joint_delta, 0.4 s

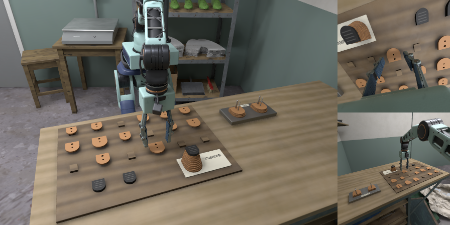R joints 10 60 -6 48 6 72 -14, 689 -142 882, 0 0 -100, 0 -100 0, 66. Torso joints 314. Base. Camera 1287 -323 1407, -78 29 -56, 33 94 2

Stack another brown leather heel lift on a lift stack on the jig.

R503513504507502478493500
